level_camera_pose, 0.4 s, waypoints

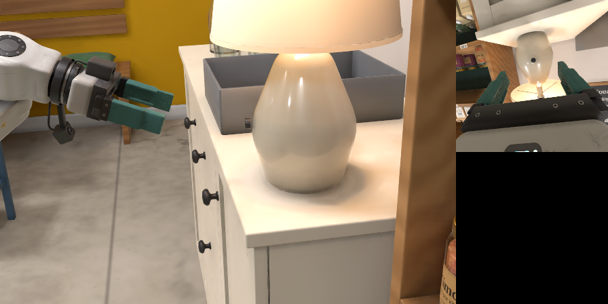R -110 240 784, 94 34 -2, 2 0 100, 94. Camera 356, -2 37 93, 100 4 0
R472560446594534498502500600094

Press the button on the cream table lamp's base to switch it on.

done
